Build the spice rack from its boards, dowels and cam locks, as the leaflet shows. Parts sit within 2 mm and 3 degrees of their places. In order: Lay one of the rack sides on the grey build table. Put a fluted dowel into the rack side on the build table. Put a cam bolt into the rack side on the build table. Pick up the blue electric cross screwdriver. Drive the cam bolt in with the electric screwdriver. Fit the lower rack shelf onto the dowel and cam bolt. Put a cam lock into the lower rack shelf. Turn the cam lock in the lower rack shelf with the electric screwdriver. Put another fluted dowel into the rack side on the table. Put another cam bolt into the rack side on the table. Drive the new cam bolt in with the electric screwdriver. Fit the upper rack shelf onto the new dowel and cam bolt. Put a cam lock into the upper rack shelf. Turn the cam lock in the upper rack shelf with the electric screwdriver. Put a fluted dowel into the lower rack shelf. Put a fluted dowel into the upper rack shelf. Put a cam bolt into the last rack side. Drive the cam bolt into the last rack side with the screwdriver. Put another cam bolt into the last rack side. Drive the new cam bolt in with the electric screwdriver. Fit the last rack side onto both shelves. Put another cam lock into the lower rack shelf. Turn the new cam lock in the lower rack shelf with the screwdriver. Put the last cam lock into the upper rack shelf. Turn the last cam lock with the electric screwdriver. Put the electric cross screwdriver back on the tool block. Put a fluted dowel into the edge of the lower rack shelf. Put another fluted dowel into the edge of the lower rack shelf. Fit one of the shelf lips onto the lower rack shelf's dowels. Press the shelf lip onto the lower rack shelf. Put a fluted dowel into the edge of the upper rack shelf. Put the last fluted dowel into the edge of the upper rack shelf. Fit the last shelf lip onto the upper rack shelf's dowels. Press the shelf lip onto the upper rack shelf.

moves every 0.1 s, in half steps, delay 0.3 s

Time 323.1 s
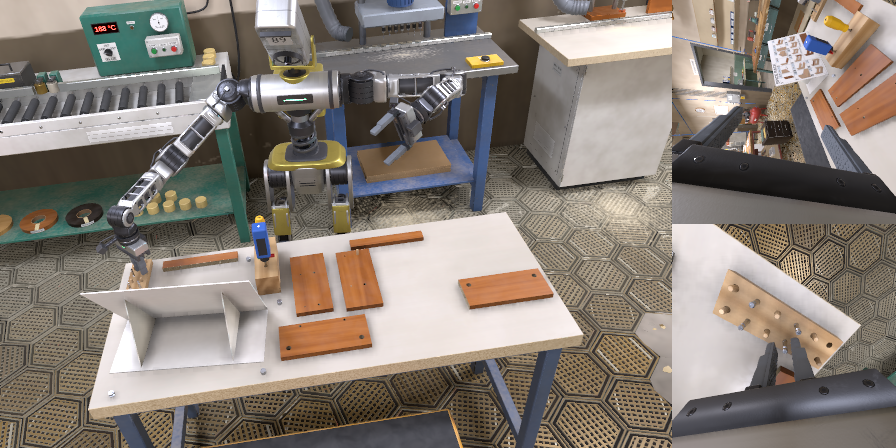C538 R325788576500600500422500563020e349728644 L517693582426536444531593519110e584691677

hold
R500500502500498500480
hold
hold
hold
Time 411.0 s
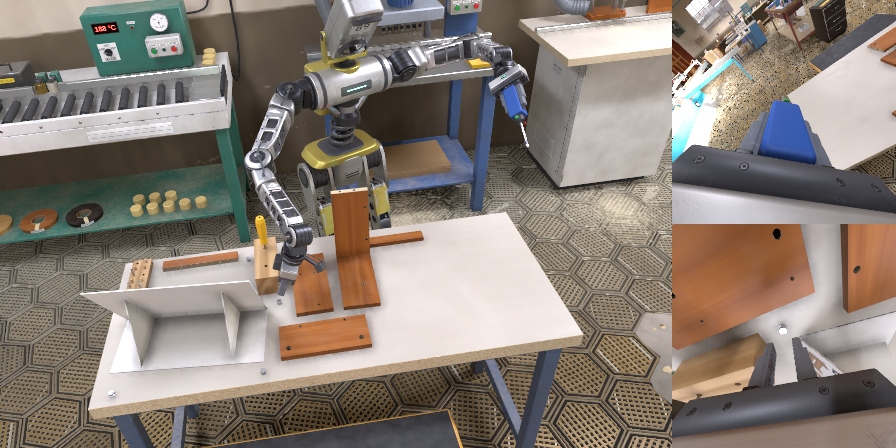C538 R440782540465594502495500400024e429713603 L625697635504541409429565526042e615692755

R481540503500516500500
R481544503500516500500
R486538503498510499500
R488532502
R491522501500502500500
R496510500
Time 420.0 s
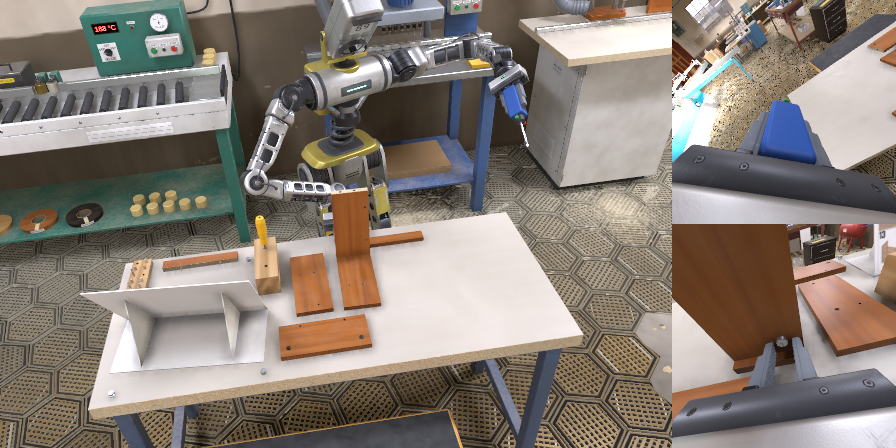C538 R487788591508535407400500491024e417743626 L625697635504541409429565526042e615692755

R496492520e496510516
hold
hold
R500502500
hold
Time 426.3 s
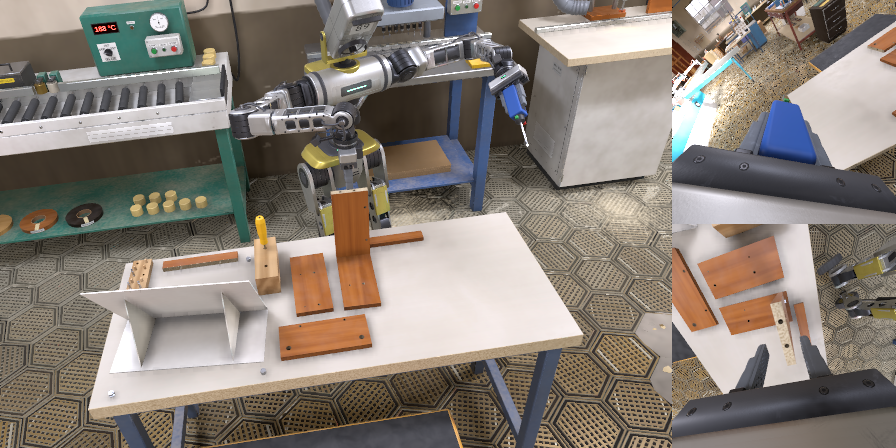C538 R494723587501600501492499600044e424677603 L625697635504541409429565526042e615692755

R500582500
R499578502
R499564502
R500546500
R500530500
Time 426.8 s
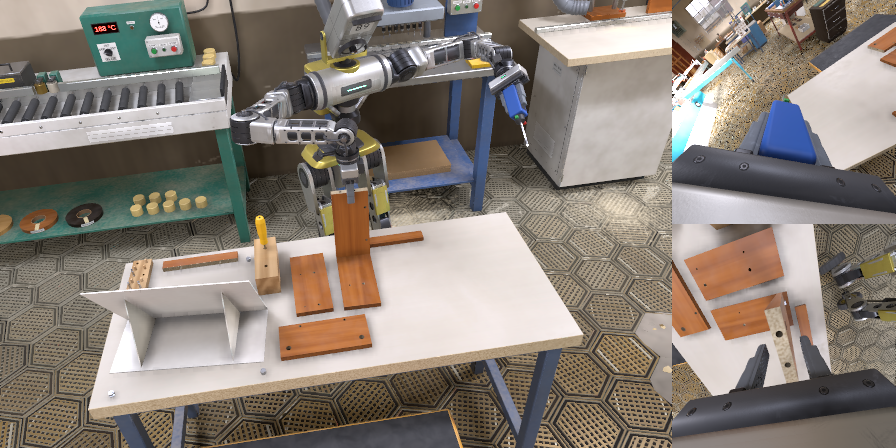C538 R494736587500600501492499600044e424682602 L625697635504541409429566526042e615691755

R500514500
hold
hold
R500500500500500500460
R498500499500500500460
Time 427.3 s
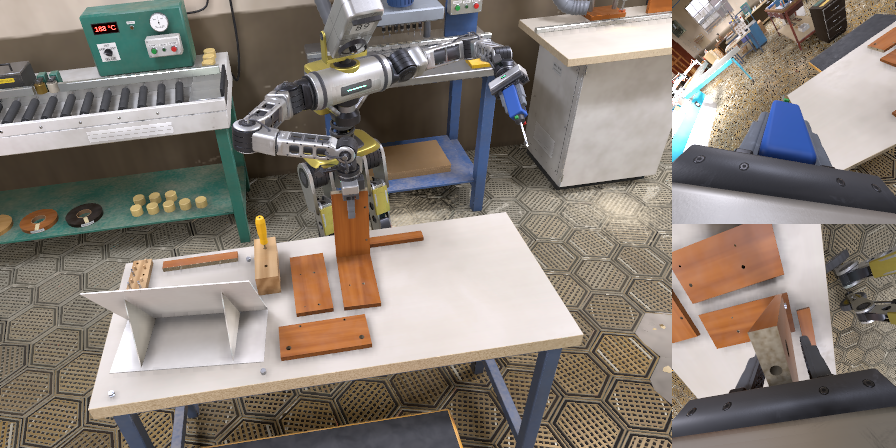C538 R494750587500600501492499600044e424687601 L625697635504541409429565526042e615692755

R497500501500500500470
hold
R500498500500500500500
R500486500
R503474499500502500500
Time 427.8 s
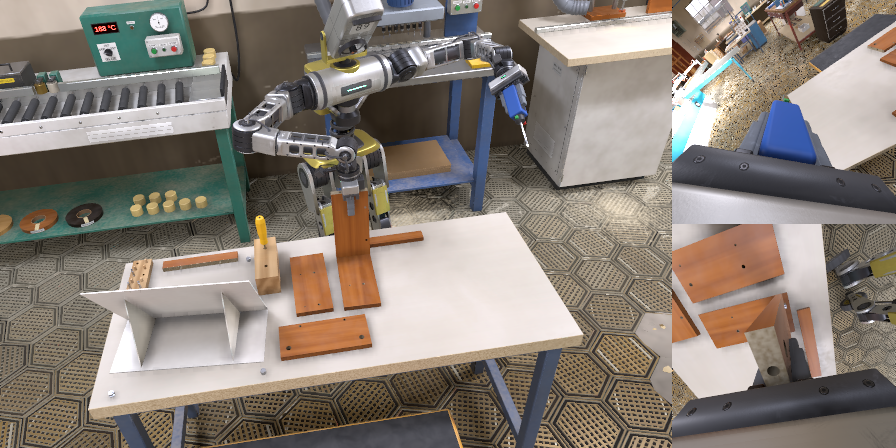C538 R494750587501600500492500600016e424687602 L625697635504541409429565526042e615692755

R518464499498512499500
R538458498496522500500
R561470499496534498500e557478487
R577488497496544498500e571484486
R581496492496550498500e579494487
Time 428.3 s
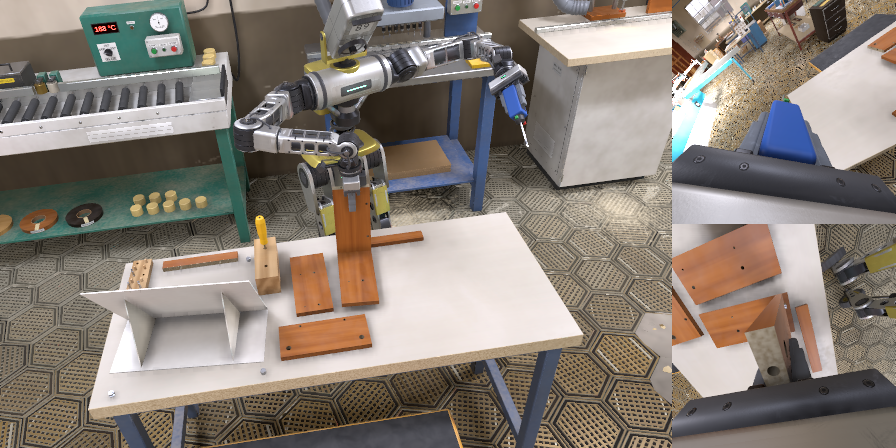C538 R497745587500600501498499600016e425685601 L625697635504541409429566526042e615692755

R581496488496552498500e579496492
R580496485496550498500e581494497
R574498483496546498500e575498501
R551512486496534498500e551506502
R527526492496520498500e528512501
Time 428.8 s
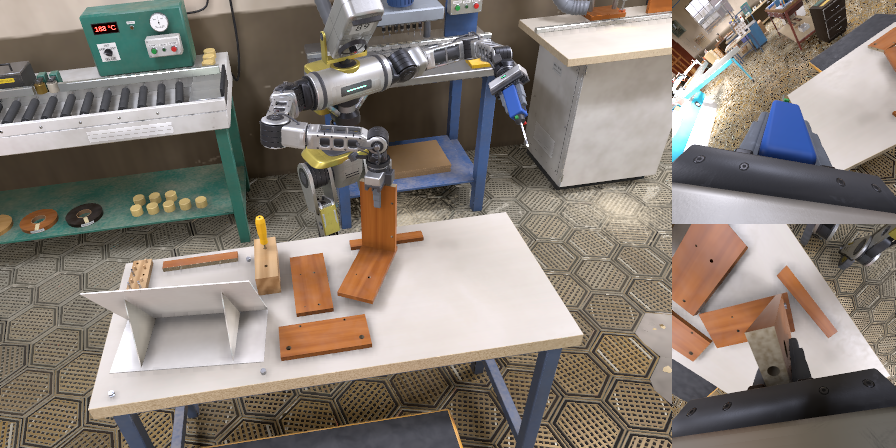C538 R516743586500600501538499592016e445682598 L625697635504541409429566526042e615692755

R508530497e513516499
R503520499e509510499
R500508500e506500500
hold
R497496501
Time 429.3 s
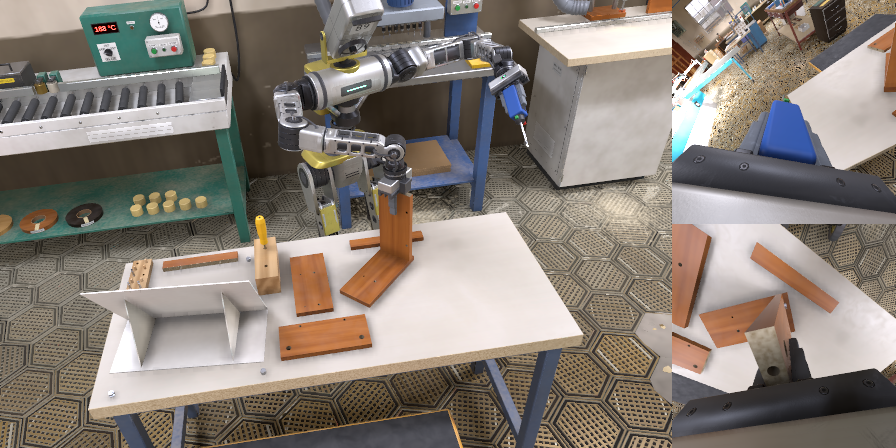C538 R528749583501600500562499579016e457685598 L625697635504541409429565526042e615692755

hold
hold
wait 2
L487496479500506506500
L472496458500514515500
L459504442500520522500e515452448
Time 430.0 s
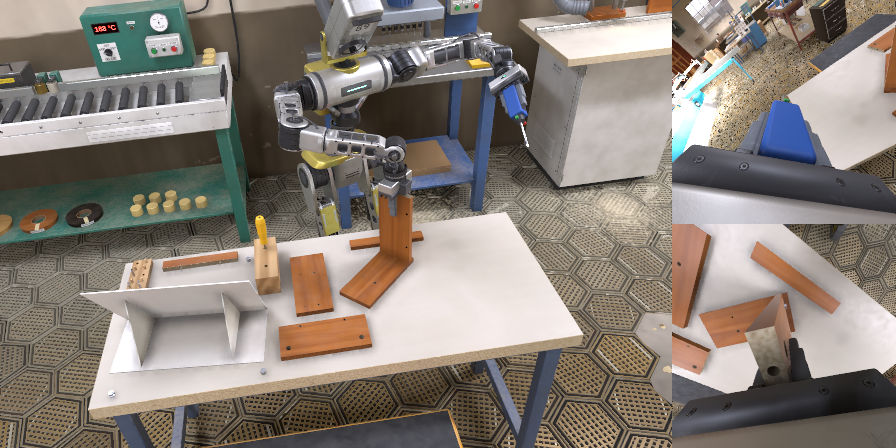C538 R528750583501600499562500579016e457685598 L625697635504541409429565526042e615692755

R500496500 L448518437498524525500e517472438
L436542439499526528500
L429562447499524528500
L427580461498520525500
L430592475499518523500
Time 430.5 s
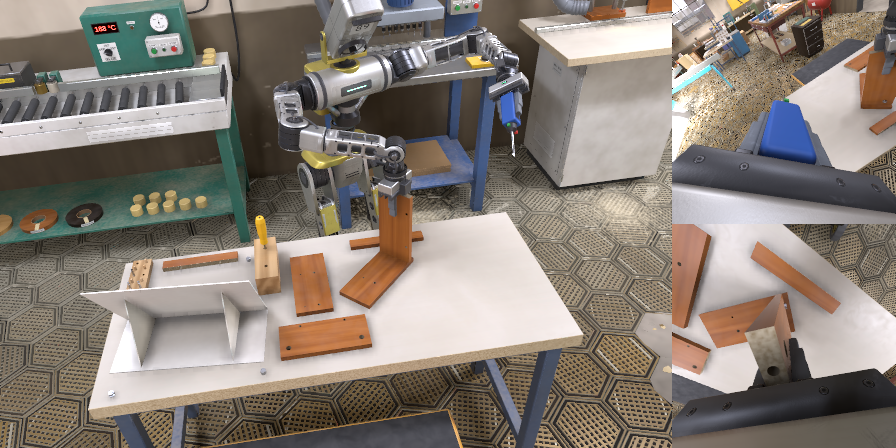C538 R528750583501600499562500579016e457685598 L618698625488541410425556535042e618682744

L431598489502514520500
L432600498503512519500
L431598504501510518500
L432598507501508518500
L429596510501508518500
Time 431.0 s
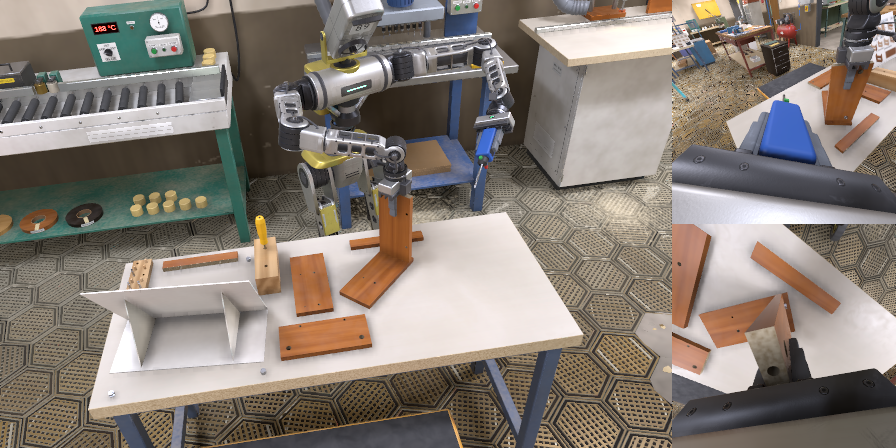C538 R528750583501600500562500579016e458685598 L597722613459534415422535552042e621689730

L428594512501508518500e489572480
L425592514502508520500
L422590516502506520500
L421590517500504522500
L422588516498504521500
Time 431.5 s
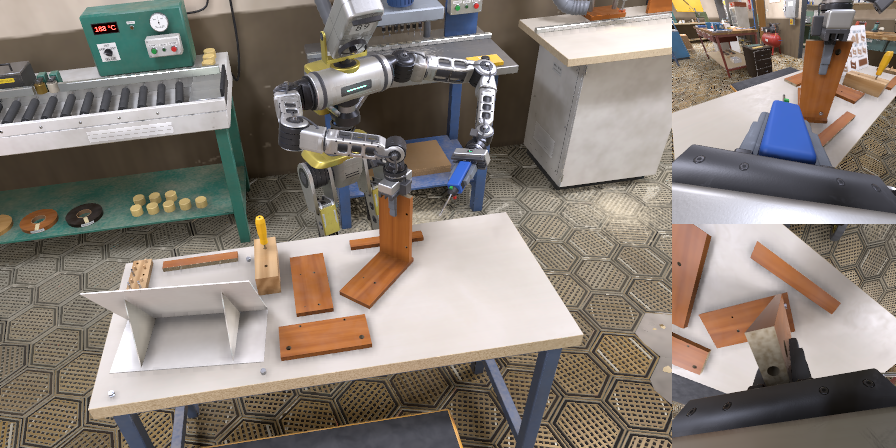C538 R528750583501600500562500579016e458685598 L578749614447527420422521559042e620708724

L428580518496502520500
L437572517497500518500
L450558516497498514500e459556500
L463542511496500509500e470538500
L480522507
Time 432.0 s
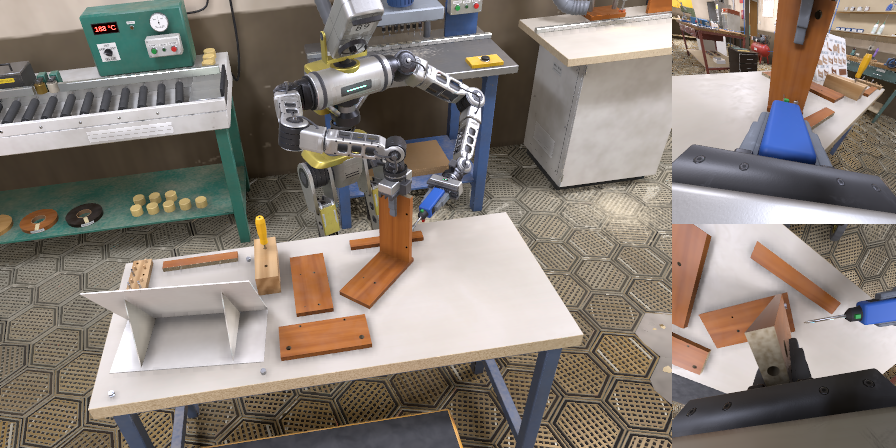C538 R528750583501600500562500579016e458685598 L557773618439515422422505562042e609733723

hold
hold
hold
hold
hold
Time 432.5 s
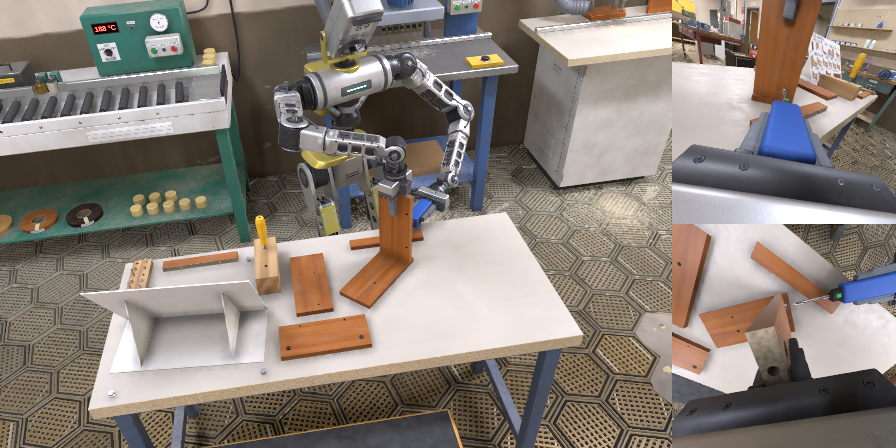C538 R528750583501600500562500579016e458685598 L548783620438509422421500562042e602743723

hold
R500502500 L493498495
R500510500 L487496490
R500514500 L487496488501500498500
R497520501 L489496489
R497524501500500500500 L489498489
R498526499 L490500487
L491500485
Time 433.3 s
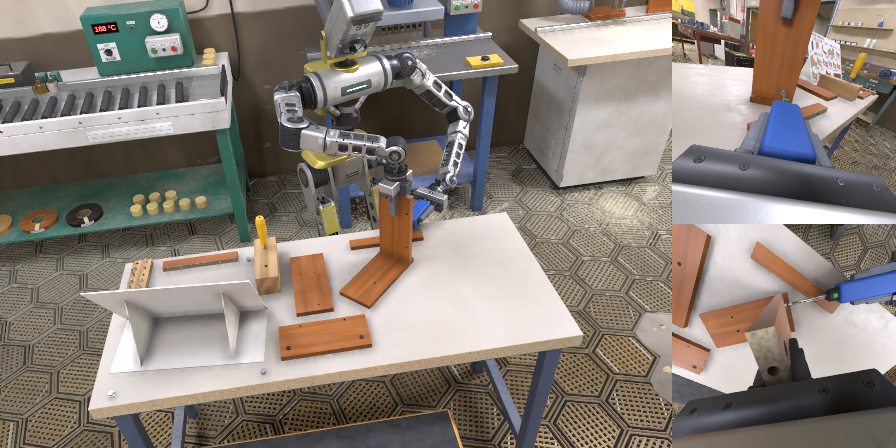C538 R528750583500600500562500579016e458686598 L547783619438510422421501562042e602743721

L491500485
L487498484
L486498481
L485496483
L486496486
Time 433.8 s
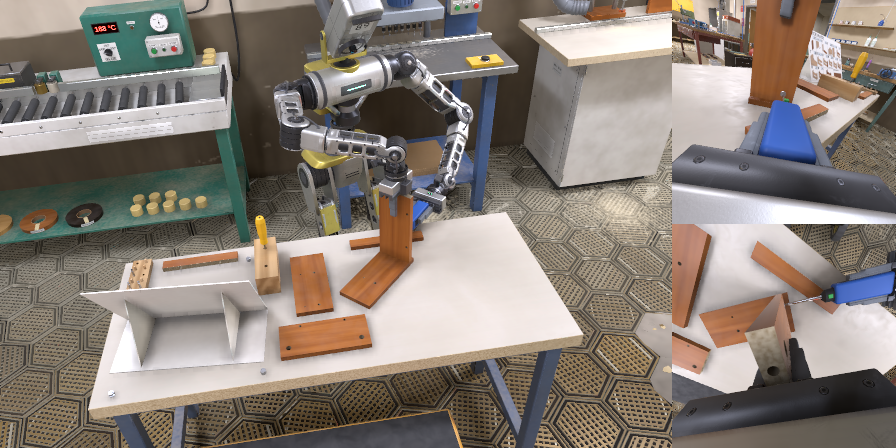C538 R528750583500600499561500579016e458686598 L545783617438510422422501562042e601744720

L485496485
hold
hold
hold
hold
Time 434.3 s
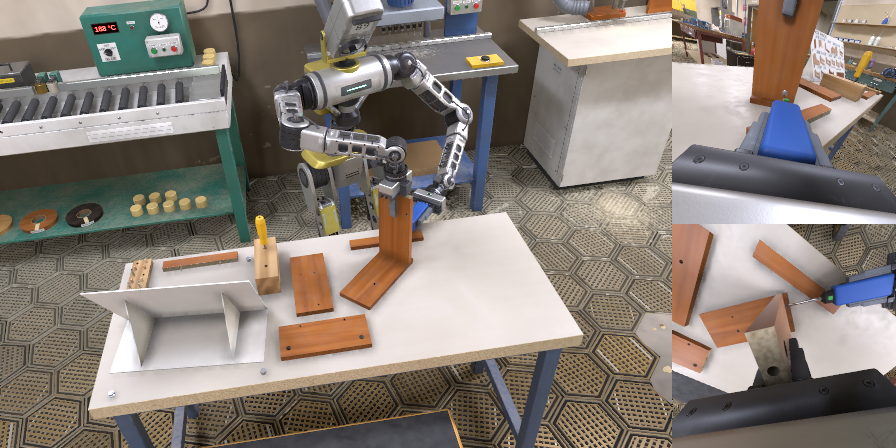C538 R528750582500600499561501579016e458686598 L545783616440511421421501561042e600744719

hold
hold
hold
hold
hold
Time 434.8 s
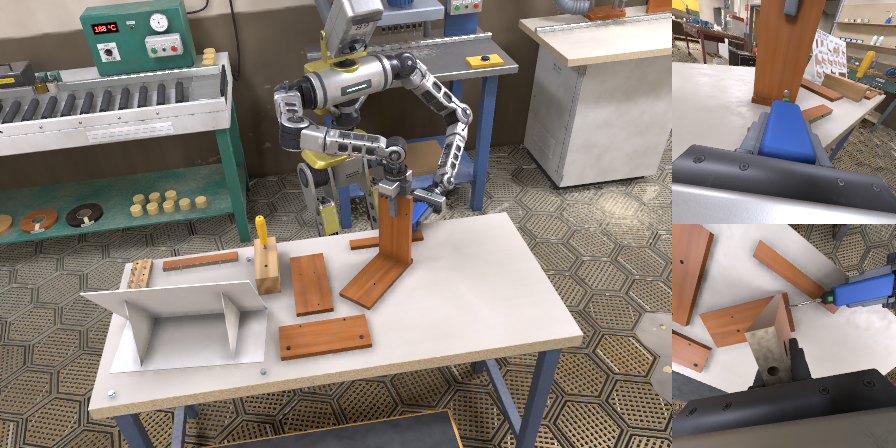C538 R528750582500600499561501579016e458686598 L545783616441511420420501560042e600745719

hold
hold
hold
hold
hold
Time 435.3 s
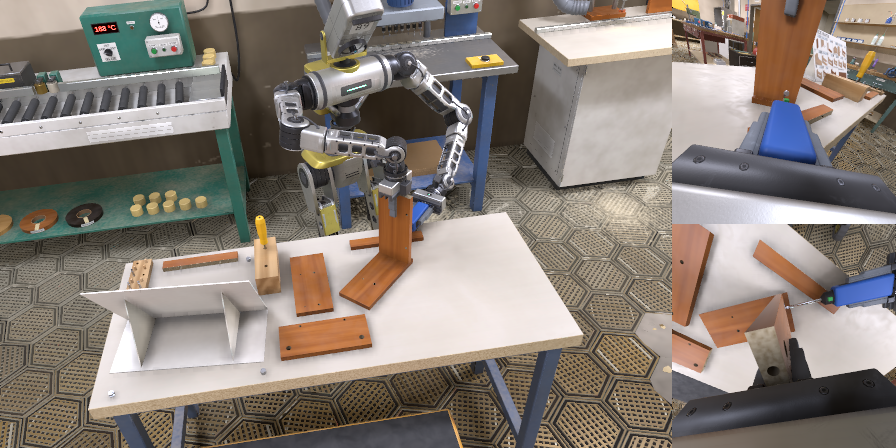C538 R528750582500600499561501579016e458686598 L545783616441511420420501560042e600745719

hold
hold
L482496491
R501522507 L488496497
R501516507 L493496506
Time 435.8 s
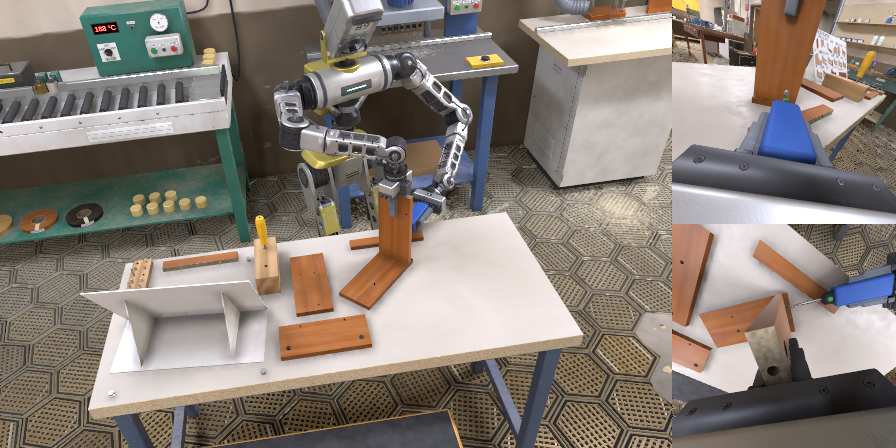C538 R528750582500600499561501579016e458686598 L545783616441511420420501560042e600745719

R500510506 L504496517
R500504506 L521496528
R500500504 L530498538
R500498504 L530498538
L519498523
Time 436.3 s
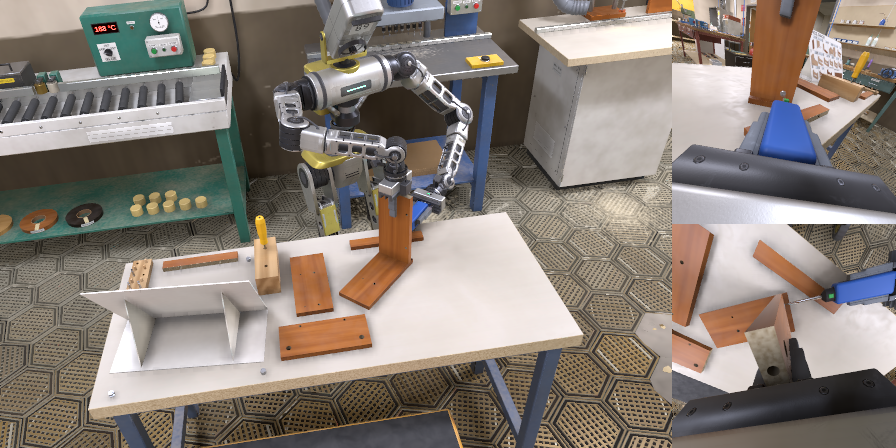C538 R528750582500600499561501579016e458686598 L545783617438510422421501562042e601744720

hold
hold
L500500500
hold
hold
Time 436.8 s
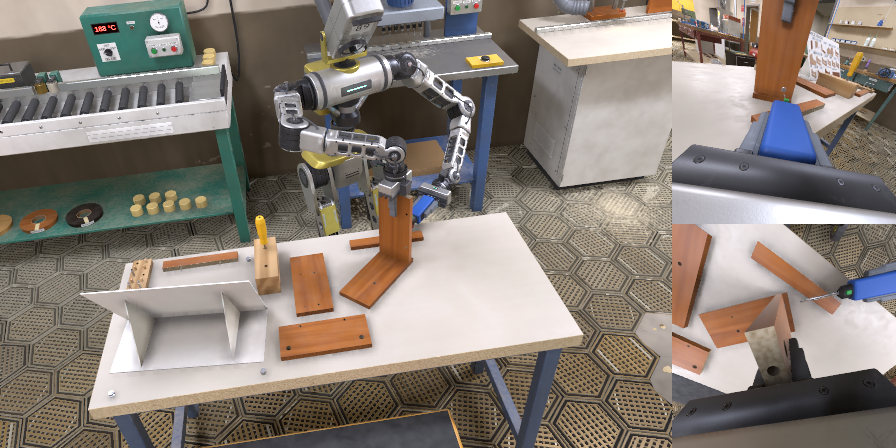C538 R528750583500600500561500579016e458686598 L551783624438510422422501562042e604741727

hold
hold
L499498502
hold
L499500502
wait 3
R501504503 L490498487
R501510503 L482498475
R499516502 L479498472
R499522502 L483500473
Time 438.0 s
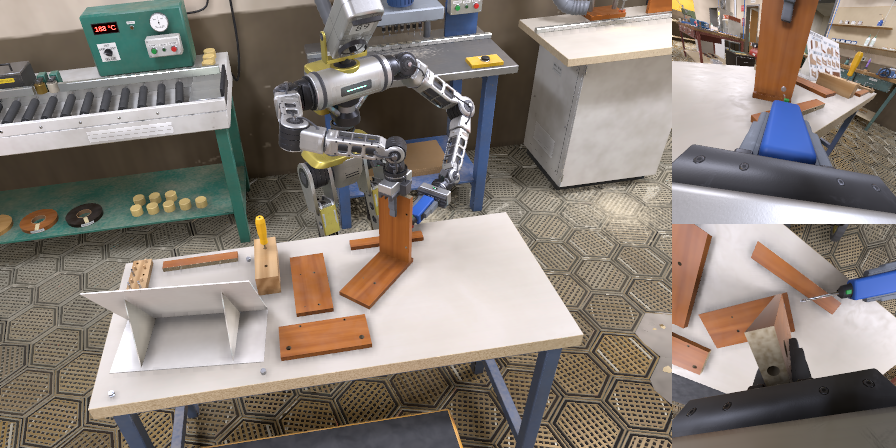C538 R528750583500600500561500579016e458686598 L551783624438510422421501562042e604741727

R499526502 L485500479e497504477
R499528502 L487500484
L494500489
L498500490
L496500488
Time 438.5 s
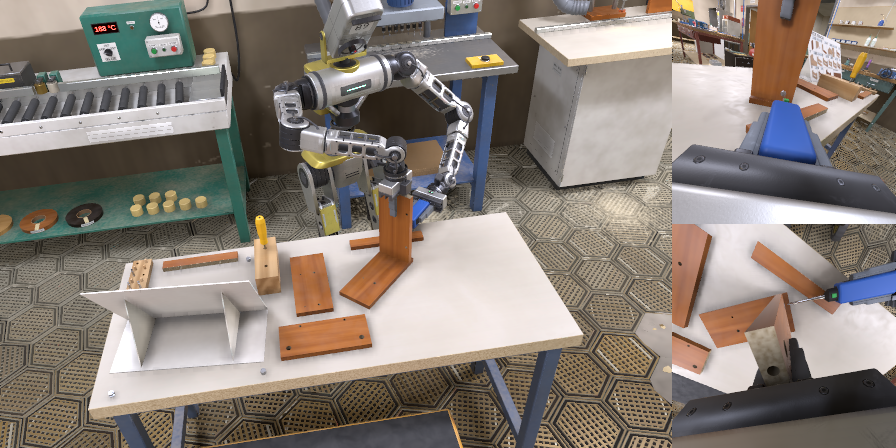C538 R528750583500600499561500579016e458686598 L545783618438510422422501562042e601743721

L491498485
L488498482
L486496481
L484496481
hold
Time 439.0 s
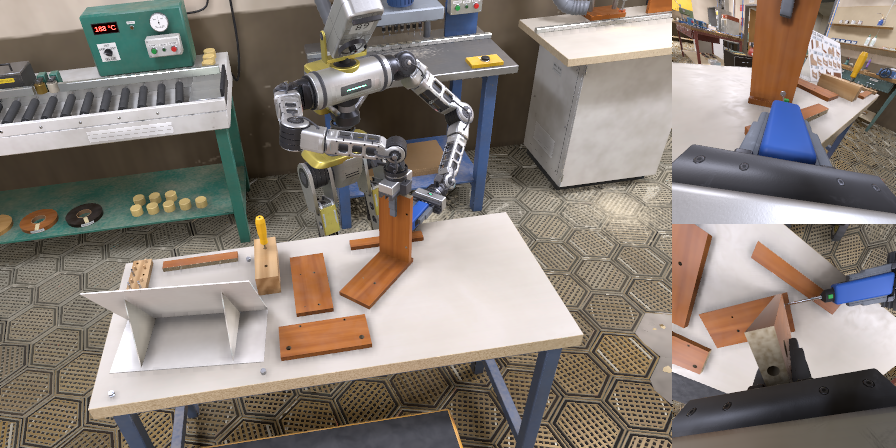C538 R528750583500600499561501579016e458686598 L545783617438510422422501562042e601744719

hold
hold
L484494487
hold
hold
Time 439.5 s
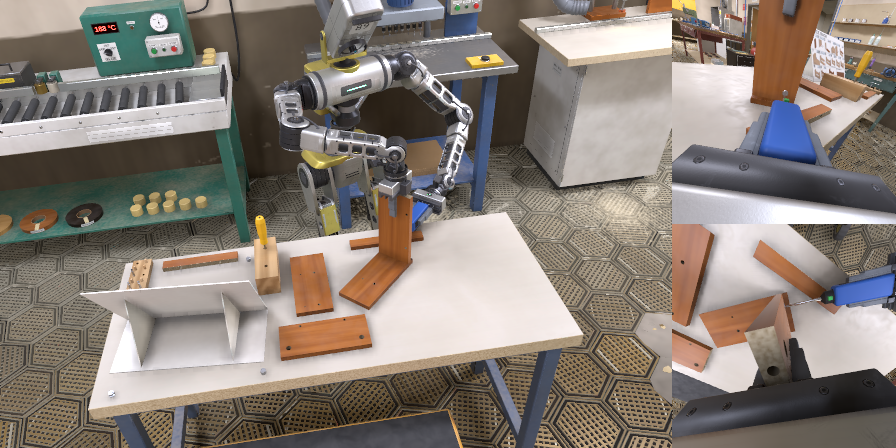C538 R528750582499600498561502579016e458686598 L545783616440511421421501561042e601744719

hold
hold
hold
hold
hold
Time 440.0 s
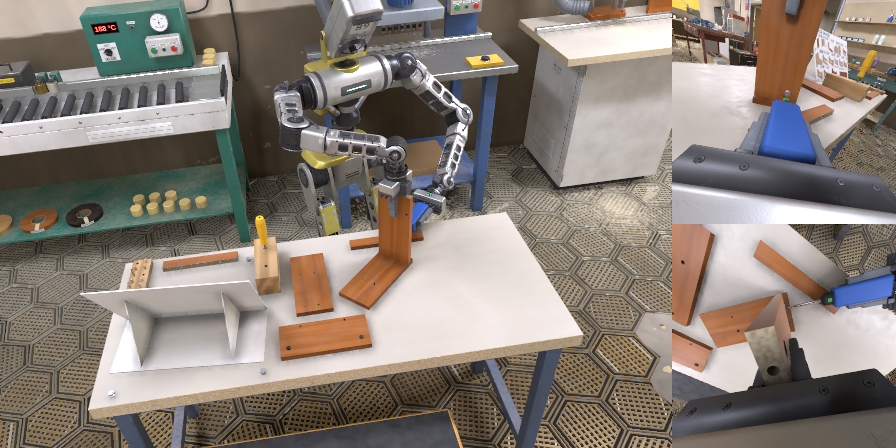C538 R528750582499600498561502579016e458686598 L545783615441512420420501560042e600744719

hold
hold
L483494493
hold
hold
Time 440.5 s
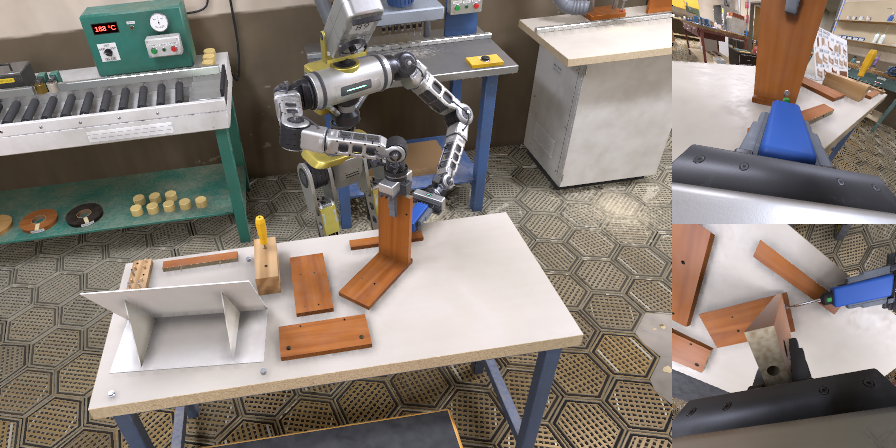C538 R528750582499600498561502579016e458686598 L545783615441512420420501560042e600744719

hold
hold
L485494494
R502524505 L489494500
R502518505 L495494507
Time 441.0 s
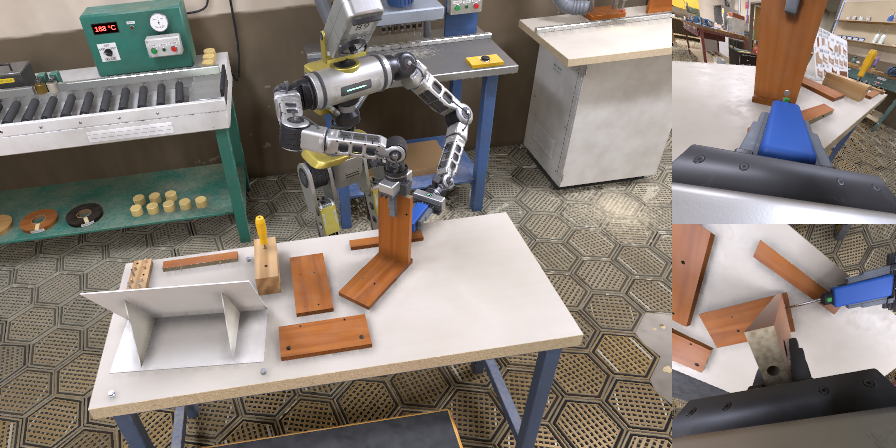C538 R528750582499600498561502579016e458686598 L545783615441512420420501560042e600744719

R502512505 L505494519
R502506505 L515494532
R502502505 L530498538
R500500504 L530500538
L518500525
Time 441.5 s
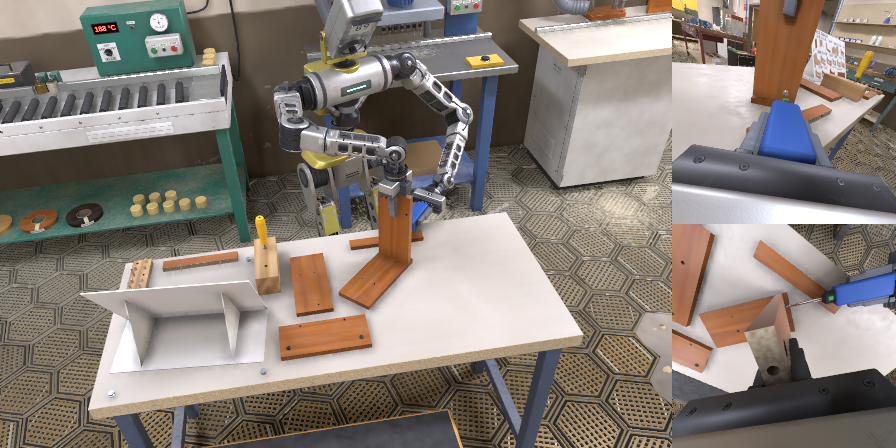C538 R528750582499600498561502579016e458686598 L545783617439510421421501561042e601744720

R499498502 L505498509
hold
hold
hold
hold
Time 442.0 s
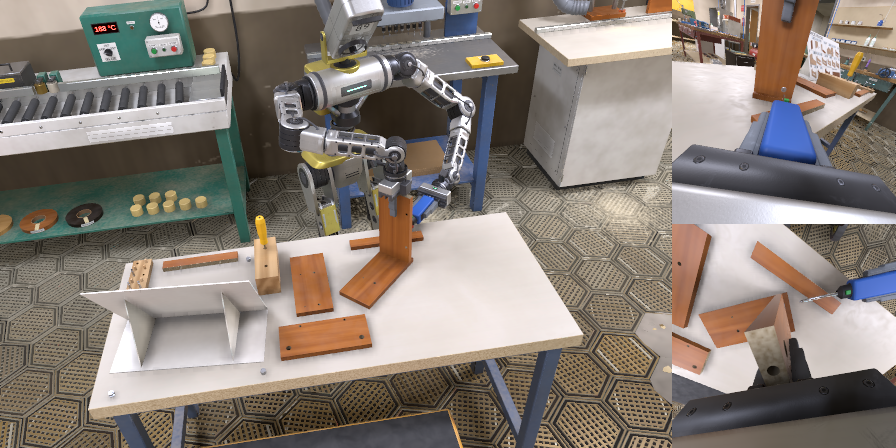C538 R528750583500600500562500579016e458686598 L551783624438510422422501562042e604741726

hold
R500506500 L488500482
R500512500 L475500466
R499518502 L473500465
R499524502 L481502473
R499528502 L490500483
R498530499 L495502491
